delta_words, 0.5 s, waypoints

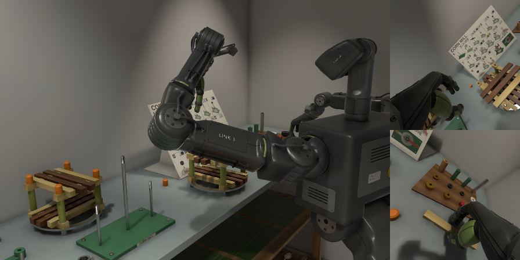R 470 515 1705, 1 100 0, -70 1 71, 23, tips 15 28 125, 24 66 125, 6 66 125, -10 41 66, -21 39 59. L -14 237 1152, 0 100 -1, 62 0 -78, 32, tips 15 -23 124, 24 -71 125, 7 -70 125, -10 -40 66, -21 -39 60. Base. Camera 545, -1 26 97, 100 2 0

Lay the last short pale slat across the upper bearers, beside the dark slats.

R down 15 tipaway 0 close 23t500503499i500492500m500493500r500500500l500500500 Lt500500500i500500500m500500500r500500499l500500499 B500500500
